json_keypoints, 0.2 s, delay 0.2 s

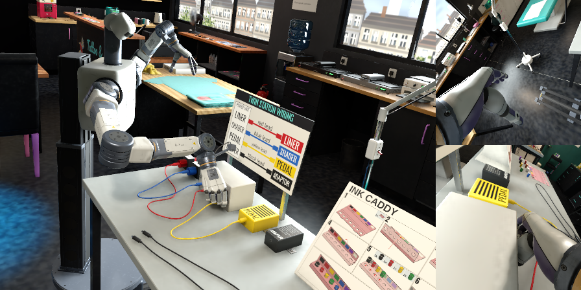R 559 -412 20, 21 8 -97, 34 -94 -1, 0, tips 13 36 106, 18 57 108, 6 45 63, -10 43 56, -22 42 51. L 297 359 323, 0 0 -100, -100 0 0, 96, tips 15 12 123, 21 -106 124, 4 -106 125, -13 -107 122, -28 -104 102. Base. Camera 537 -1698 726, -1 94 -35, 99 5 11
{"right": {"points": [534.5, -422.6, 136.6, 556.1, -402.9, 19.8, 562.9, -422.0, 19.6], "thumb": [12.8, 35.7, 105.5], "index": [18.3, 57.3, 108.0], "middle": [6.2, 44.8, 63.1], "ring": [-10.1, 43.4, 55.7], "little": [-21.9, 41.8, 50.9]}, "left": {"points": [297.0, 358.6, 443.2, 239.3, 358.7, 323.0, 355.3, 358.8, 323.3], "thumb": [15.1, 12.0, 123.1], "index": [21.1, -105.7, 124.2], "middle": [4.0, -106.2, 125.3], "ring": [-12.5, -106.9, 121.5], "little": [-28.1, -104.4, 102.2]}, "base": [0.0, 0.0, 0.000]}

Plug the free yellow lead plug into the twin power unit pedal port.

{"right": {"points": [538.4, -419.3, 137.6, 559.3, -398.8, 20.8, 566.7, -417.4, 20.6], "thumb": [19.5, 51.1, 97.4], "index": [21.8, 41.7, 98.4], "middle": [6.2, 44.8, 63.0], "ring": [-10.3, 43.7, 55.5], "little": [-21.3, 41.3, 51.2]}, "left": {"points": [299.9, 359.7, 442.0, 241.9, 359.7, 322.0, 357.9, 359.8, 322.0]}}
